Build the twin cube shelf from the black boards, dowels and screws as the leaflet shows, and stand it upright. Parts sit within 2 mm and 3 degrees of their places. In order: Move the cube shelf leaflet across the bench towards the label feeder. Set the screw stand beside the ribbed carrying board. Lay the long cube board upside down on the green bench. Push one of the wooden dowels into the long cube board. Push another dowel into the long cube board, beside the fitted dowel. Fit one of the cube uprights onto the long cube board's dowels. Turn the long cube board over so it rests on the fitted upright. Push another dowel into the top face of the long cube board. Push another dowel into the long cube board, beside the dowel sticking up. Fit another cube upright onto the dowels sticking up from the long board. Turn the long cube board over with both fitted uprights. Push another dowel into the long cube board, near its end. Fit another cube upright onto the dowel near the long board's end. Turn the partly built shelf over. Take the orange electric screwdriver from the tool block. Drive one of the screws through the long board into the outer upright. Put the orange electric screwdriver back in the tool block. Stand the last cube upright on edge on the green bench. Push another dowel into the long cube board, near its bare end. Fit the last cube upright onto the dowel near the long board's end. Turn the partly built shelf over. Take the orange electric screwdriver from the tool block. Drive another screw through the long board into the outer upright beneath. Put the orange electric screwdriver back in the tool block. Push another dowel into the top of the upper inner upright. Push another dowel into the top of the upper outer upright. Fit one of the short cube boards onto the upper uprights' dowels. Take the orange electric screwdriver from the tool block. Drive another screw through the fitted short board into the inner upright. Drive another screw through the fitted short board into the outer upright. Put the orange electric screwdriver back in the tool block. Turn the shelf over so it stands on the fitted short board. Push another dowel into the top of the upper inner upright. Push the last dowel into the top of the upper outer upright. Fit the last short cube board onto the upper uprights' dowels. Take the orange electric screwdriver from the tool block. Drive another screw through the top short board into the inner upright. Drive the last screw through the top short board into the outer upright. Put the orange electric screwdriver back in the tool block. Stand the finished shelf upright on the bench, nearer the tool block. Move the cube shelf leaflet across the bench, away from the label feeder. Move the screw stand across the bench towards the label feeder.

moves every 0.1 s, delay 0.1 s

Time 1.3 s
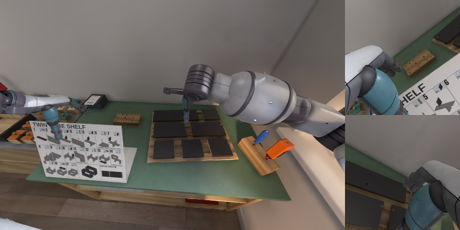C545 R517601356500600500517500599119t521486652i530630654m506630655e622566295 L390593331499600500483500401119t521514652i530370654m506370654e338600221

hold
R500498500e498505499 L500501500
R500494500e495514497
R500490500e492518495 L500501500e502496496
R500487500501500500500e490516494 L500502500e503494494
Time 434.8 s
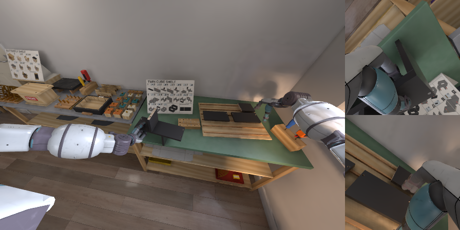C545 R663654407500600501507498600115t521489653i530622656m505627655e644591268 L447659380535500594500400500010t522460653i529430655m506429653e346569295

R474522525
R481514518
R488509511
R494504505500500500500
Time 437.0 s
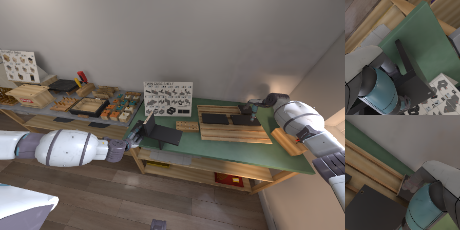C545 R653662417500600501507499600115t521489653i530622656m505627655e633595280 L442659371535499594500400500010t522460653i530430654m506429653e342567288

L492501486 B515495500
L492501485 B516495500
L491501484 B517494500
L492501484 B517494500
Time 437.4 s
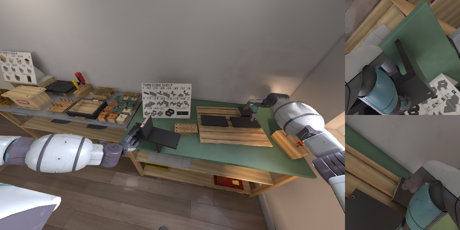C545 R652662417500600501507499600115t521489653i530622656m505627655e633595280 L439659365535499594500400500010t522460653i530430654m506429653e339566284

L492501485 B517494501
L492501485 B517495501
L492501484 B517495500
L491501484 B516494500
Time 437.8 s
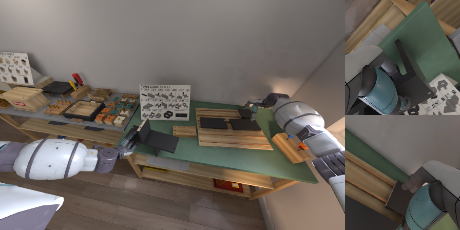C545 R652662417500600501507499600115t521489653i530622656m505627655e633595280 L436659358535500594500400500010t522460653i530430654m506429653e336565279

L491501485 B516494500
L492500485 B516495500
L492500485 B515495500
L492501487 B514495500
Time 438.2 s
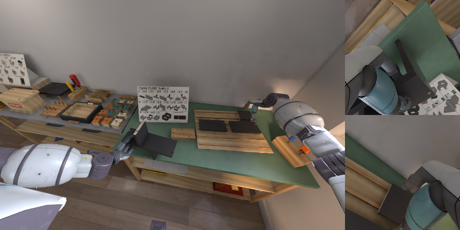C545 R652662417500600501507499600115t521489653i530622656m505627655e633595280 L432659352535500594500400500010t522460653i530429654m506429653e334563273

L493501487 B514495500
L493501488 B513496500
L494501489 B512496500
L494500490 B511496500
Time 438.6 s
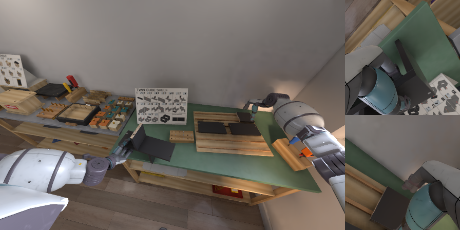C545 R652662417500600501507499600115t521489653i530622656m505627655e633595280 L429659346535500594500400500010t522460653i530430654m506429653e332561269

L495500491 B510497500
L496501492 B509497500
L496501493 B508498500
L497501494 B506498500
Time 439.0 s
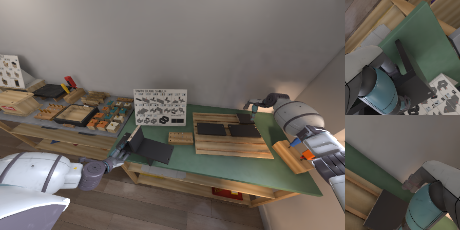C545 R653662417500600501507499600115t521489653i530622656m505627655e633595280 L427659342535499594500400500010t522460653i530430654m506429653e331560266

L498501496 B505498500
L498500497 B504498500
hold
hold
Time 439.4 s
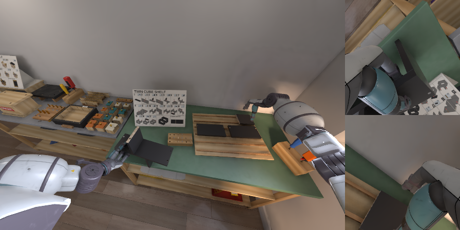C545 R652662417500600501507499600115t521489653i530622656m505627655e633595280 L426659341535500594500400500010t522460653i530430654m506429653e330559265

L500501500
hold
hold
hold
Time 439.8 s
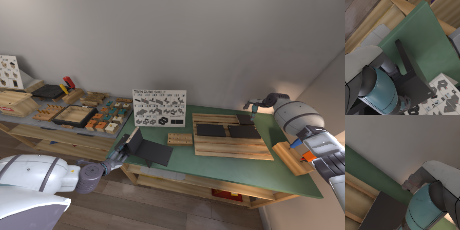C545 R653662417501600501507499600115t521489653i530622656m505627655e633595280 L426659341535499594500400499010t522460653i530430654m506429653e330559265

R500498501 L500500501
R500495501 L500500502
R500498502
R500506502
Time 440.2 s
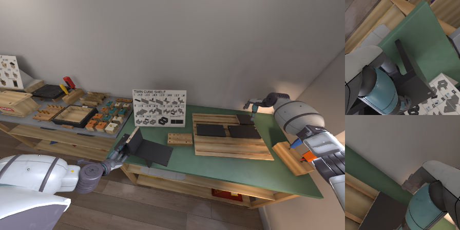C545 R653661418501600501507499600115t521489653i530622656m505627655e633594280 L426659341535500594500400500010t522460653i530430654m506429653e330559265

R499518501
R499525501
R500522500
R500510501
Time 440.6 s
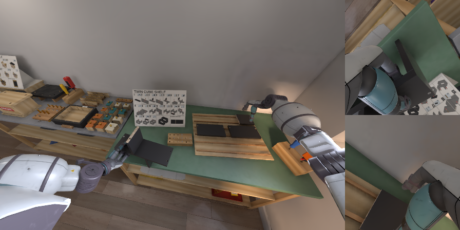C545 R652669418500600501507499600115t521489653i530622656m505627655e630597282 L426659341535500594500400500010t522460653i530430654m506429653e330559265

R500502500
hold
hold
hold
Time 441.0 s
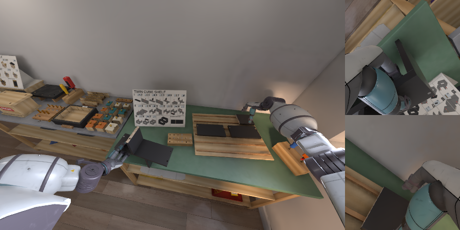C545 R652670418500600501507499600115t521489653i530622656m505627655e630598282 L426659341535499594500400500010t522460653i530429654m506429653e330559265

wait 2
R501503501
R502506501
R502511501500501500500
R503514502
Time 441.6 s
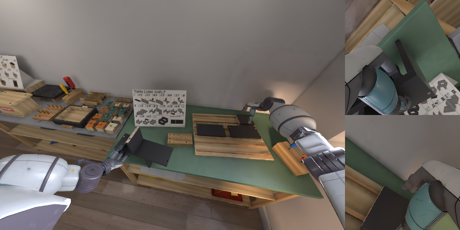C545 R653672418500600501508499600115t521489653i530622656m505627655e629598283 L426659341535500594500400500010t522460653i530429654m506429653e330559265

R502516502
R502516501
R501516500
R501514500
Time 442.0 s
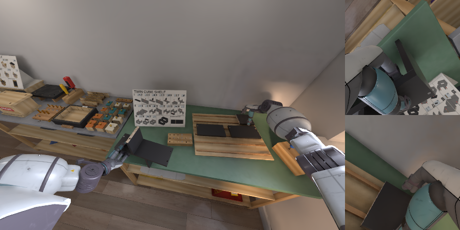C545 R654679419500600501508499600115t521489653i530622656m505627655e625600285 L426659341535500594500400500010t522460653i530429654m506429653e330559265

R501511500
R500508500
R499506500i500505498
Ri500506498
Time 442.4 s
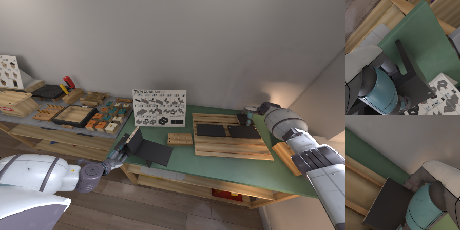C545 R654682419500600502508498600117t521488652i530623656m505627655e623600287 L426659341535499594500400500010t522460653i530429654m506429653e330559265

R500503500t501502501
Ri501506498
Lt501484495m500504499
Rt500508502i500499500m500498500
Rt500517504i499490503m500494501
Rt500532505i499481504m501489501
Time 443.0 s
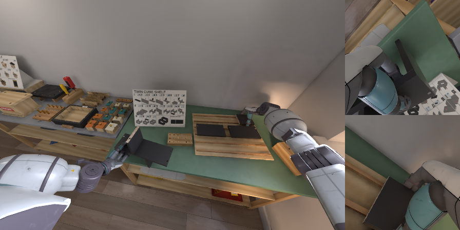C545 R654682419500600501508499600117t521489653i530625655m505627655e623601287 L426659341535500594500400500010t522460653i530429654m506429653e330559265

Rt501544504i499473504m501486501
Rt502542503i499473504
Rt502543503i499470503m500487500
Rt502543502m500487499
hold
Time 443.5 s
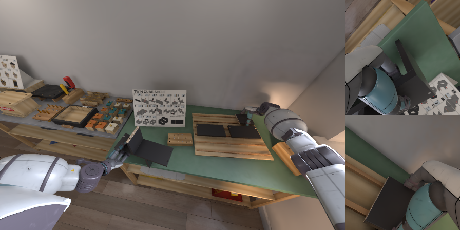C545 R654682419500600501508498600107t521494654i530622656m506621655e623601287 L426659341535500594500400500010t522460653i530429654m506429653e330559265

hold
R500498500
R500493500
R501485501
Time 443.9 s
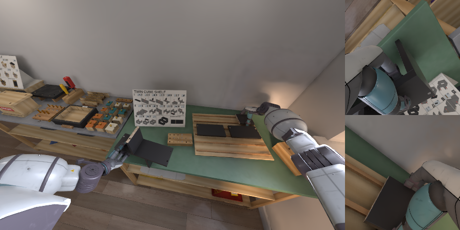C545 R654682419501600501508499600107t521495654i529621656m506621655e623600286 L426659341535500594500400500010t522460653i530430654m506429653e330559265

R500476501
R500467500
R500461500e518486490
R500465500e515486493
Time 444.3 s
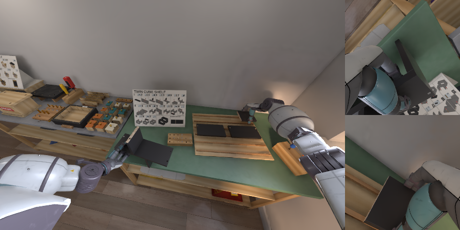C545 R654669419501600502508498600106t521495654i529621656m506621655e629597282 L426659341535499594500400500010t522460653i530429654m506429653e330559265

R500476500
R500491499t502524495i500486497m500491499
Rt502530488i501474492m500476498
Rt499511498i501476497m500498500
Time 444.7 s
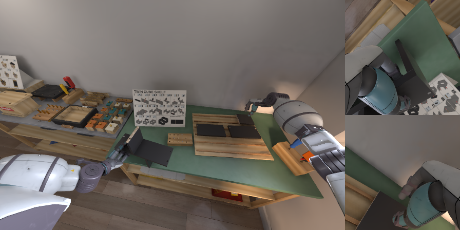C545 R654662419501600501508498600038t523540654i529590657m506606654e632594281 L426659341535500594500400500010t522460653i530429654m506429653e330559265

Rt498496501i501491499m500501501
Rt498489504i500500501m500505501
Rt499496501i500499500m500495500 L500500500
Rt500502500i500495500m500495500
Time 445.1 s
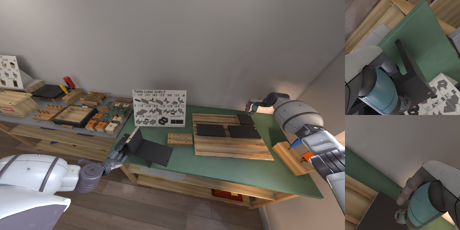C545 R654662419501600501508499600024t521543653i530574655m506601655e632594281 L426659341535500594500400500010t522459653i530429654m506429653e330559265

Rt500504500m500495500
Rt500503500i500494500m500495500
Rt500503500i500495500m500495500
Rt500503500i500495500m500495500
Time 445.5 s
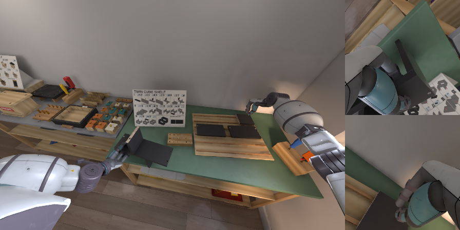C545 R654662419501600501508499600013t521547653i530567655m506593655e632594281 L426659341535500594500400500010t522459653i530429654m506429653e330559265

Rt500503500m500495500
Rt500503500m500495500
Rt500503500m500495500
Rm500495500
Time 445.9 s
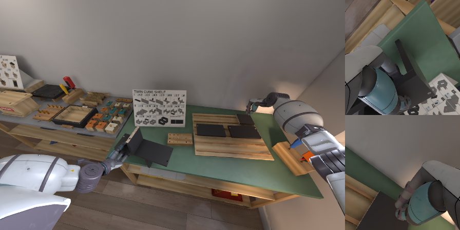C545 R654662419501600501508499600007t521549654i530565655m506588655e632594281 L426659341535500594500400500010t522459653i530429654m506429653e330559265

Rm500495500
Rt500494500i500508500m500487500
R500501500t500491500i500510500m500492500
R500502500t500488500i500513500m500498500
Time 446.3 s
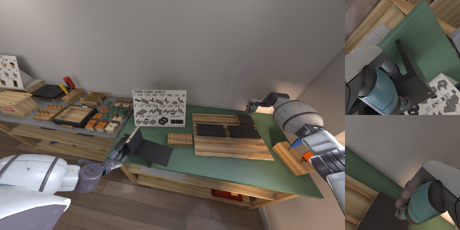C545 R654662419501600501508499600005t521548654i530568655m506578655e632594281 L426659341535500594500400500010t522459653i530429654m506429653e330559265

R500503500t500488500i500512500m500507500
R500504500t500488500i500511500m500510500
R500506500t500488500i500511500m500511500
R501507500t500488500i500511500m500511500
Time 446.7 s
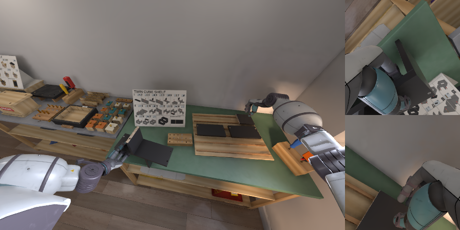C545 R654663419501600501508499600030t521533654i530583655m506584655e632595282 L426659341535500594500400500010t522459653i530429654m506429653e330559265

R501507500t500488500i500512500m500511500
R501507501t500488500i500511500m500511500
R500507501500501500500t500488500i500511500m500511500
R500507501t500488500i500511500m500511500
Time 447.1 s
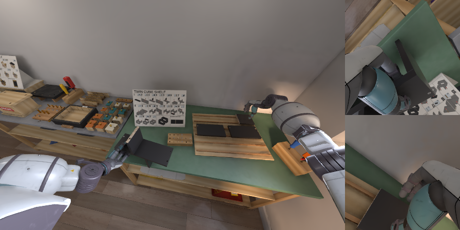C545 R654666419500600501508499600059t521519654i530598655m506598655e630596282 L426659341535500594500400500010t522459653i530429654m506429653e330559265

R500507500t500488500i500511500m500511500
R499507500t500488499i500511499m500511499
R499506500t500489499i500511499m500511499
R500506500t500489500i500512500m500512500
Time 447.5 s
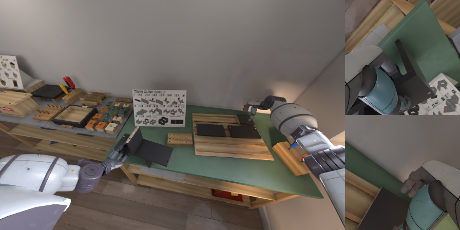C545 R654669419500600501509499600087t521504653i530611655m506611654e629596283 L426659341535500594500400500010t522459653i530429654m506429653e330559265

R501505500t500489500i500512500m500512500
R500504500t501490499m500510500
Ri500505500
Rt500497500
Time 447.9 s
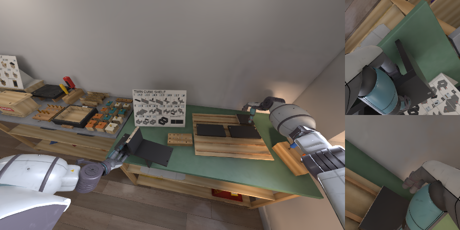C545 R654671419500600501509499600114t521491653i530625655m506625654e628597284 L426659341535500594500400500010t522459653i530429654m506429653e330559265

hold
hold
hold
R501501500
R501504501500501500500
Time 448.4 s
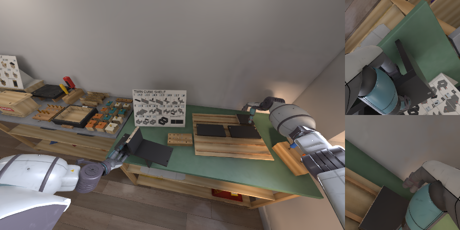C545 R654671419500600501509499600117t521489653i530627655m506627654e628597284 L426659341535500594500400500010t522459653i530429654m506429653e330559265

R501508501
R500513501
R501517500500501499500
R500518500
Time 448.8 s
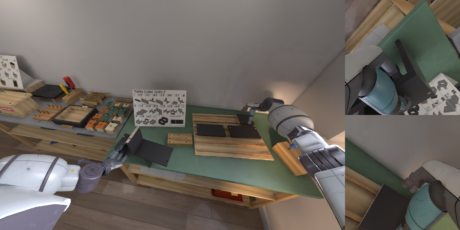C545 R654674419500600501510499600117t521489653i530627655m506627654e627598285 L426659341535500594500400500010t522459653i530429654m506429653e330559265

R500516500
R500513500
R500510500
R500506501
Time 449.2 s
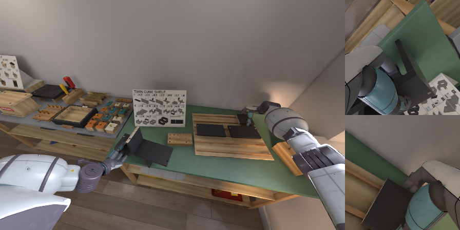C545 R655681419501600501511499599117t521489653i530627655m506627654e624600287 L426659341535500594500400500010t522459653i530429654m506429653e330559265

R500503501
hold
Rt501500500
hold
